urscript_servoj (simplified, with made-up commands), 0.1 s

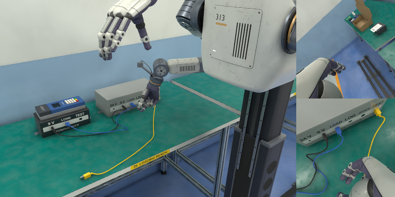R joints -53 -1 44 130 28 -68 120, 152 -464 106, 70 10 -71, -56 -53 -63, 24, tips 15 28 124, 24 66 125, 6 67 125, -10 40 66, -21 39 60. L joints 116 14 -86 111 -99 95 -84, 449 -45 526, 0 0 -100, -100 0 0, 96, tips 15 12 123, 21 -106 124, 4 -106 125, -13 -107 122, -28 -104 102. Torso joints 858. Base. Camera 742 472 677, -51 -75 -43, -82 57 -1
right: servoj([-0.9225, -0.0186, 0.7677, 2.2641, 0.4933, -1.1905, 2.0900])
right: rq_move(192)
right: set_thumb([0.015, 0.028, 0.124])
right: set_index([0.024, 0.066, 0.125])
right: set_middle([0.006, 0.067, 0.125])
right: set_ring([-0.010, 0.040, 0.066])
right: set_little([-0.021, 0.039, 0.060])
left: servoj([2.0312, 0.2464, -1.4982, 1.9305, -1.7303, 1.6592, -1.4708])
left: rq_move(0)
left: set_thumb([0.015, 0.012, 0.123])
left: set_index([0.021, -0.106, 0.124])
left: set_middle([0.004, -0.106, 0.125])
left: set_ring([-0.013, -0.107, 0.122])
left: set_little([-0.028, -0.104, 0.102])
set_torso([0.858])
set_base([0.000, 0.000, 0.0000])

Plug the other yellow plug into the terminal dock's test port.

right: servoj([-0.8208, 0.0443, 0.5879, 2.3158, 0.2246, -1.3140, 2.1459])
right: set_ring([-0.010, 0.040, 0.065])
left: servoj([2.0294, 0.2456, -1.4997, 1.9311, -1.7320, 1.6578, -1.4695])
set_torso([0.859])
